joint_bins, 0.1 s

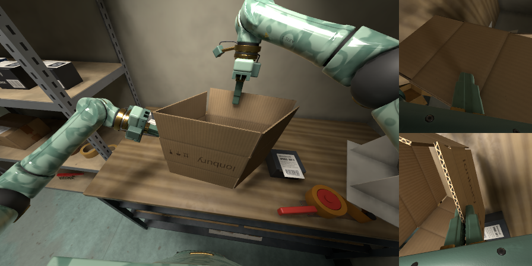R joints 107 14 -88 60 160 -136 24, 524 -96 342, -20 5 -98, 95 -25 -21, 4. L joints 39 47 -28 111 128 -81 66, 438 132 253, 7 -88 -47, 2 -47 88, 0. Torso joints 398. Base. Head 3 45. Camera 128 5 577, 71 4 -71, 5 -100 0

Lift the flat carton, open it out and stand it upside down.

129 130 127 130 127 133 136 0 126 126 124 140 108 139 142 0 128 128 128 128 128 128
